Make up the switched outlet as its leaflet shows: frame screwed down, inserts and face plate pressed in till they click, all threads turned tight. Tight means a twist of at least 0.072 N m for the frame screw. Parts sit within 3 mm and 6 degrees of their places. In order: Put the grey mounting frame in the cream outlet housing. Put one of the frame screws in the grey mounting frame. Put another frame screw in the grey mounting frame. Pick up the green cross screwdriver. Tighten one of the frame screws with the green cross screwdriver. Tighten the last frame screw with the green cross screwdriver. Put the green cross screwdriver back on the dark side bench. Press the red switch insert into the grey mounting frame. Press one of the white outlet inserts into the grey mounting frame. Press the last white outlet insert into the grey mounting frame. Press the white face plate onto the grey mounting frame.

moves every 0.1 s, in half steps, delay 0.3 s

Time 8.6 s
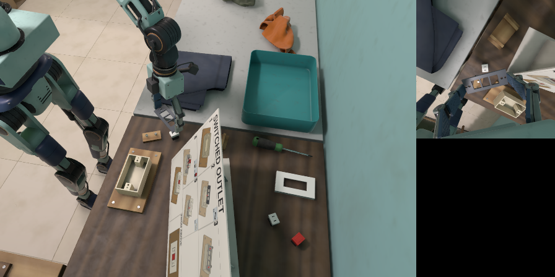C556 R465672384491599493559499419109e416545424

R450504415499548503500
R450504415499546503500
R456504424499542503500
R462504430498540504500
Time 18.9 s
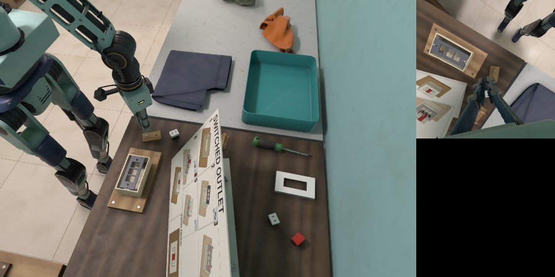C556 R450672375500600500433500574007e391536379

R491500470500428500500
R491500470500428500500
R491498470500428500500
R491498470499428498500
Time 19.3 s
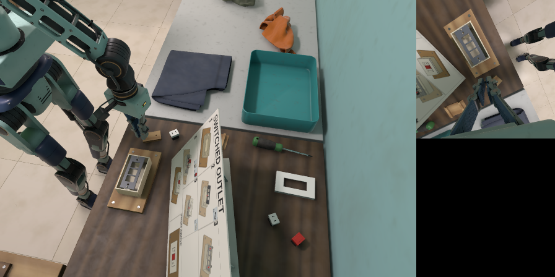C556 R448672369500600500406500535007e388538373

R491500470500428500500
R492500472500432500500
R492500475500438500500
R493500476498446501500
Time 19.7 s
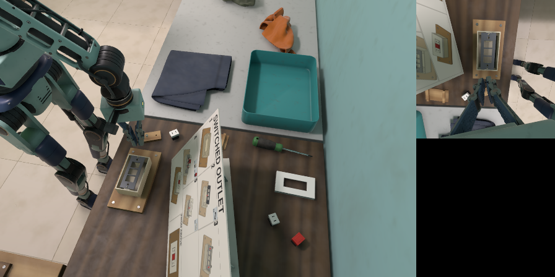C556 R446672362500600500404500473007e381542363

R495504480498454501500
R497520488500472500500e492522479
R497532495500488500500
R499530498
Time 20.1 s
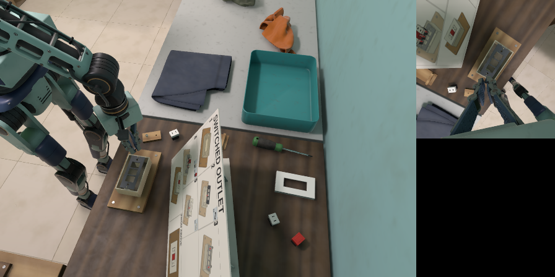C556 R444672356500600500425500434007e377546359

R501518502
R501506502499500498500
hold
hold
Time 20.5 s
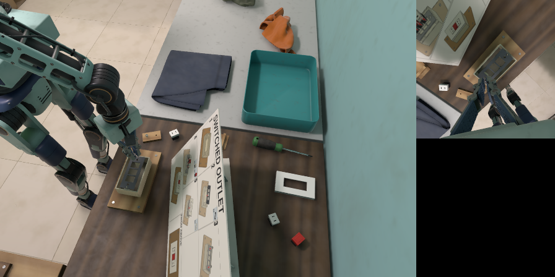C556 R444677355499600500432500427007e377550356

hold
hold
R500504500
R500508500
R502508499
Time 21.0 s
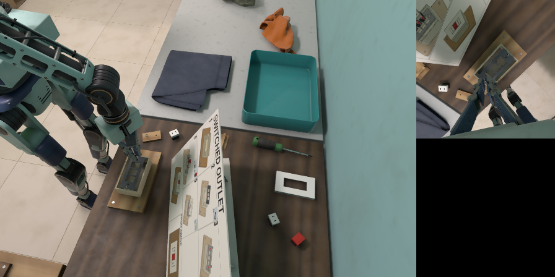C556 R444678355500600499432500427007e378550356

R502508499
R499510498
R499510498
R500510500
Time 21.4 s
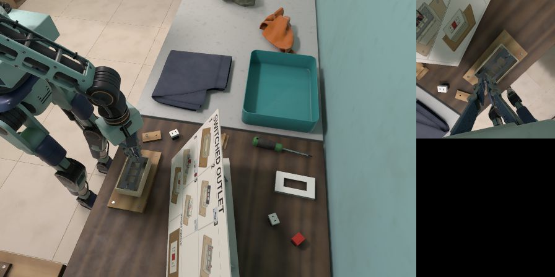C556 R444679355500600500432500427007e378550356

R501508502
hold
R500502500
hold
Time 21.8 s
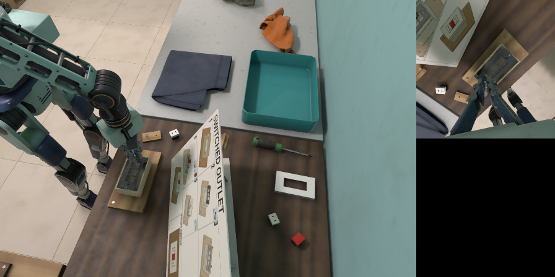C556 R444682355500600500432500427007e379552355

hold
R500504500
R500508500
hold
R500504500500506500500
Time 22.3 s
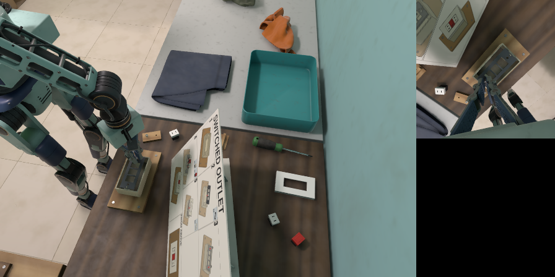C556 R444682355500600500432500427007e379552355

R499504498500546500500
R499504498500592500500
R500504500500612500500
R500504500500614500500
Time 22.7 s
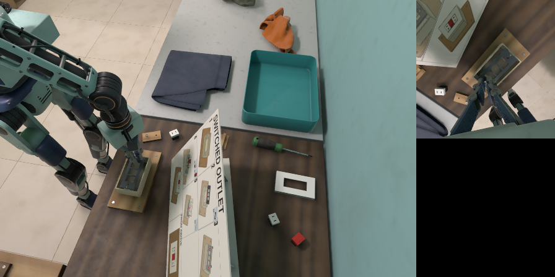C556 R444683355500600500431500428007e380552355

R500504500500614500500
R500504500500616500500
R500504500502616499500
R500504500502614499500
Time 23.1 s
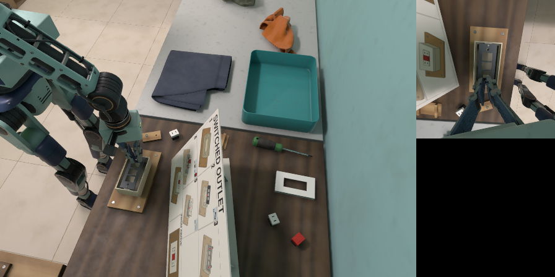C556 R444683355500600500400500506007e386547363

R500504500500616500500
R500504500500616500500e527492533
R502504499500612500500
R502504499501616502500
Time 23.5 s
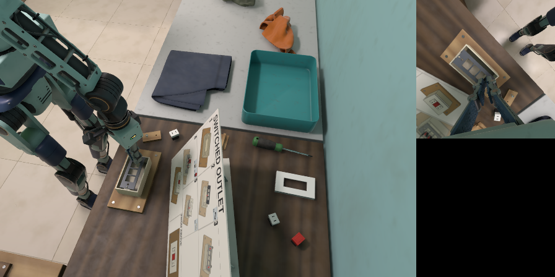C556 R443683355501600500440500580007e391543371

R502504499501614502500
R502504499500612500500
R502504499500616500500
R502504499500616500500
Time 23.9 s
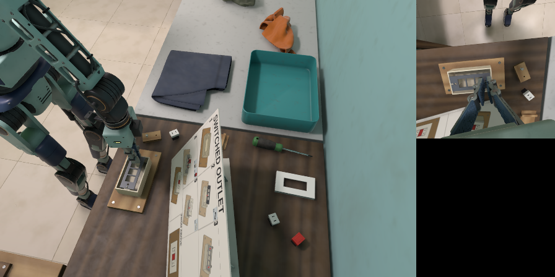C556 R443683355500600500512500599007e395542376

R502504499500614500500
R502504499500614500500
R501504497500616500500
R501504497498614501500
